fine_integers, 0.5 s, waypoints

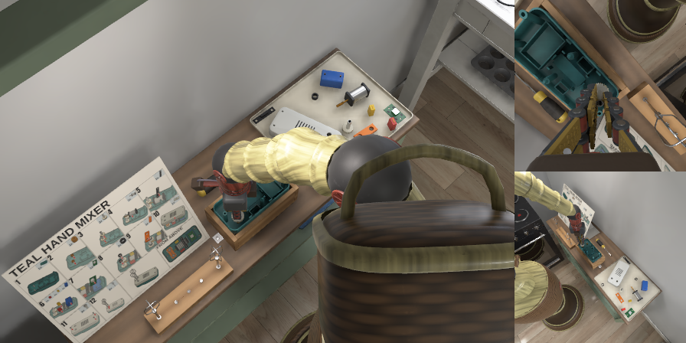R 431 234 151, 1 0 -100, -95 32 -1, 9. Base. Camera -38 339 1439, 39 -13 -91, -33 -94 -1
43083,23418,15113,-18327,25405,-21,850,0,0,0

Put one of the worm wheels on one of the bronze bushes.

43091,23417,13797,-18319,25392,-26,605,22,-6,0
